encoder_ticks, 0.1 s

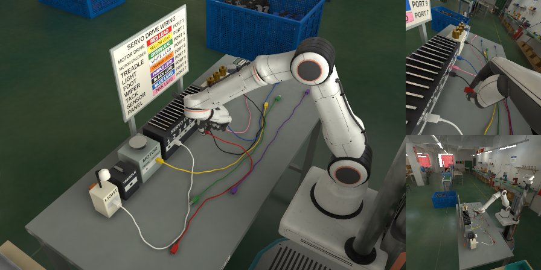R joints -10 22 109 -66 71 124, 615 -60 106, 24 -4 -97, -18 -98 0, 1, tips 22 51 175, 24 82 177, 9 64 89, -14 61 80, -31 59 72. Torso joints 516. Base. Camera 20 879 1095, 40 -62 -67, -84 -54 -1
1937,2303,3291,1295,2854,3455,1,22,51,175,24,82,177,9,64,89,-14,61,80,-31,59,72,516,0,0,2048

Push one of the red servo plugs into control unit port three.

1908,2340,3257,1283,2805,3452,0,24,67,170,26,64,171,9,64,89,-14,62,79,-30,59,72,516,0,0,2048
